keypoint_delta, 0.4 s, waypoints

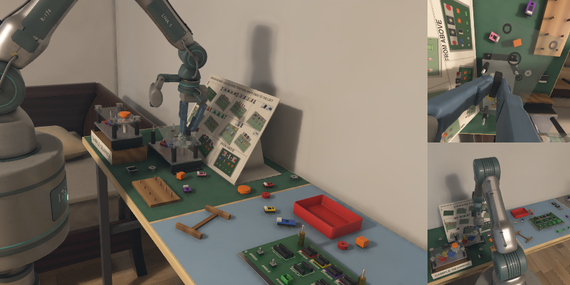R -74 425 1260, -7 99 11, -95 -4 -30, 13. Base. Camera 1363, 2 35 94, 100 -5 0

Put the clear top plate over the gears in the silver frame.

R482501584484499501500499494 B500500500
